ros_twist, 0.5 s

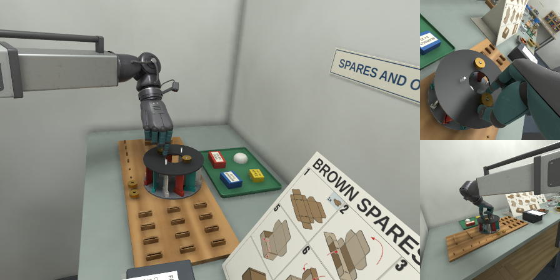R 705 49 959, 0 0 -100, -5 -100 0, 7, tips 16 28 122, 16 66 123, 7 33 70, -8 28 65, -17 31 56. Base. Camera 439 -605 1335, 49 76 -43, 86 -50 9

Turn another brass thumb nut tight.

twist: {linear: {x: 0.000, y: 0.000, z: 0.000}, angular: {x: 0.00, y: -0.01, z: 1.88}}
gripper: {position: 0.012}
thumb: {thumb_x: 0.000, thumb_y: -0.012, thumb_z: 0.000}
index: {index_x: -0.001, index_y: 0.006, index_z: 0.000}
middle: {middle_x: 0.000, middle_y: 0.001, middle_z: 0.006}
ring: {ring_x: 0.000, ring_y: 0.002, ring_z: 0.007}
little: {little_x: -0.001, little_y: 0.000, little_z: 0.006}
cmd_vel: {linear: {x: 0.000, y: 0.000}, angular: {z: 0.000}}
